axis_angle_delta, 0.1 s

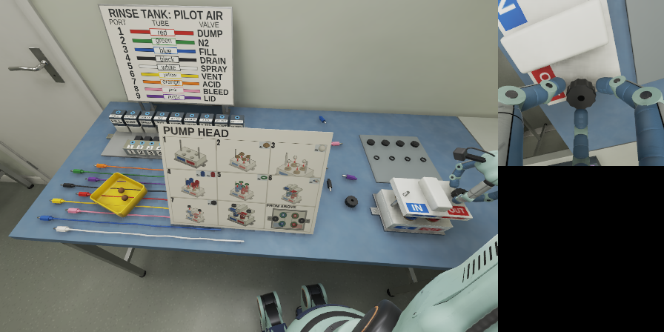R 215 -393 137, 1 0 -100, 44 -90 1, 41, tips 0 -29 146, 24 14 147, -25 14 146. Base. Head -10 53. Camera 48 197 610, 59 -11 -80, -17 -98 0

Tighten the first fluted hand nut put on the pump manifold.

position: 0.0 -0.1 0.0; rotation: 0.00 0.00 1.00 26.7; gripper: 4.1; thumb: 0.0 0.0 0.0; index: 0.0 0.0 0.0; middle: 0.1 0.0 0.0
base: 0.0 0.0 0.0
